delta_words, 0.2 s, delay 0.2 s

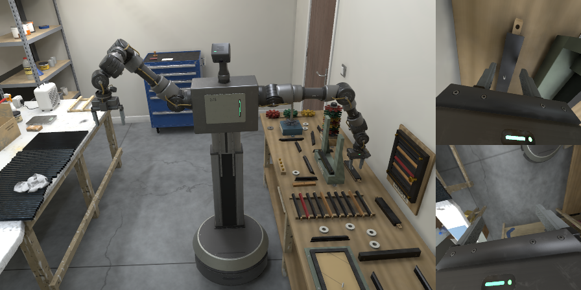R -528 643 1380, 0 100 0, 100 0 1, 110. L 785 1161 1694, 0 100 0, -100 0 -2, 51. Base. Camera 2001, -2 49 87, 100 5 0

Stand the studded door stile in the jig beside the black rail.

R left 1 L down 27 near 1 B500500500
